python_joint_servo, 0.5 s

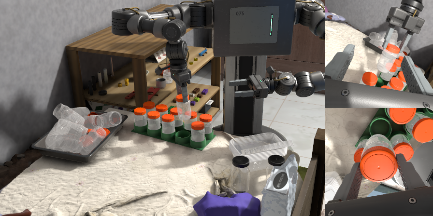R joints 101 57 -100 131 -81 6 54, 399 -321 220, -1 9 -100, -93 -36 -2, 54. L joints 64 26 -101 115 15 -7 66, 436 -110 268, 17 -99 0, -98 -17 13, 76. Torso joints 496. Base. Camera 1943 -280 923, -90 -7 -44, -6 100 -5
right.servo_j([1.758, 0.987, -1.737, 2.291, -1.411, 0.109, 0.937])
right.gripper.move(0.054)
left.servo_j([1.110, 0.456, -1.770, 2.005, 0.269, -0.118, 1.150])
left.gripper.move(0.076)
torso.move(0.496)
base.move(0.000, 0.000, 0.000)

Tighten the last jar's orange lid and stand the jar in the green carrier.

right.servo_j([1.803, 0.932, -1.809, 2.330, -1.435, 0.063, 1.017])
right.gripper.move(0.044)
left.servo_j([1.080, 0.461, -1.726, 2.004, 0.227, -0.116, 1.571])
torso.move(0.498)
